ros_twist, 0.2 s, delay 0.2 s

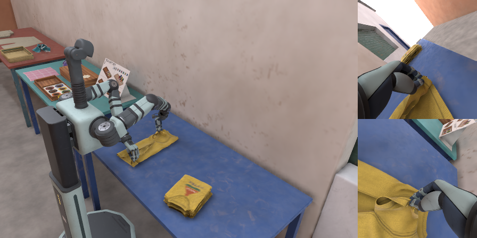R 557 5 77, -19 -23 -96, 27 92 -27, 0, tips 13 34 105, 19 43 106, 3 40 106, -11 39 102. L 267 -111 45, -10 -33 -94, -8 94 -32, 0, tips 15 -40 101, 18 -50 106, 3 -44 104, -10 -41 102. Base. Camera -481 -1304 1151, 59 63 -51, 74 -68 2

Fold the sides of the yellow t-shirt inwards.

right_twist: {linear: {x: 0.005, y: 0.025, z: -0.037}, angular: {x: -0.08, y: 0.04, z: -0.11}}
right_gripper: {position: 0.000}
right_thumb: {thumb_x: 0.000, thumb_y: 0.000, thumb_z: 0.000}
right_index: {index_x: 0.000, index_y: 0.000, index_z: 0.000}
right_middle: {middle_x: 0.000, middle_y: 0.000, middle_z: 0.000}
right_ring: {ring_x: 0.000, ring_y: 0.000, ring_z: 0.000}
left_twist: {linear: {x: 0.003, y: 0.029, z: -0.030}, angular: {x: -0.19, y: -0.04, z: 0.04}}
left_gripper: {position: 0.000}
left_thumb: {thumb_x: 0.000, thumb_y: 0.000, thumb_z: 0.000}
left_index: {index_x: 0.000, index_y: 0.000, index_z: 0.000}
left_middle: {middle_x: 0.000, middle_y: 0.000, middle_z: 0.000}
left_ring: {ring_x: 0.000, ring_y: 0.000, ring_z: 0.000}
cmd_vel: {linear: {x: 0.000, y: 0.000}, angular: {z: 0.00}}
